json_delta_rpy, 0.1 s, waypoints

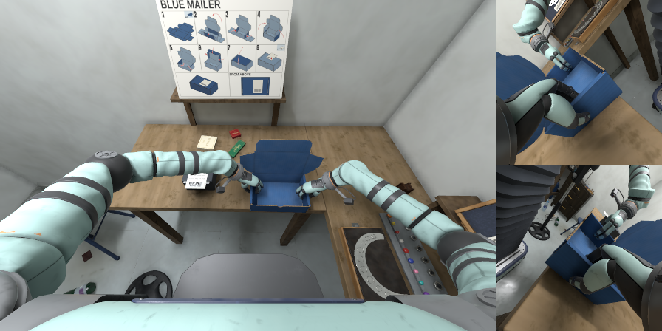R 393 -223 24, 0 7 -100, 8 99 7, 3, tips 12 31 103, 17 46 104, 3 48 104. L 416 -14 35, 0 -5 -100, 3 100 -5, 16, tips 13 -29 103, 18 -58 105, 4 -58 105. Base. Head 0 52. Camera 81 -1 661, 59 0 -81, 0 -100 0

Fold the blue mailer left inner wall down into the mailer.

{"right": {"position": {"x": -0.4, "y": -0.6, "z": -4.1}, "rotation": {"roll": -0.5, "pitch": 0.3, "yaw": -0.1}, "grip": 0.01, "thumb": {"thumb_x": 4.6, "thumb_y": 30.4, "thumb_z": -17.7}, "index": {"index_x": -0.5, "index_y": -23.1, "index_z": -13.6}, "middle": {"middle_x": 0.5, "middle_y": -11.1, "middle_z": -5.3}}, "left": {"position": {"x": 1.1, "y": 1.4, "z": -2.3}, "rotation": {"roll": 4.9, "pitch": -0.5, "yaw": 0.0}, "grip": 0.02, "thumb": {"thumb_x": 1.0, "thumb_y": -8.5, "thumb_z": -3.0}, "index": {"index_x": -1.0, "index_y": 10.5, "index_z": -2.5}, "middle": {"middle_x": -0.1, "middle_y": 6.0, "middle_z": -1.5}}, "head": {"pan": -0.2, "tilt": 0.0}}
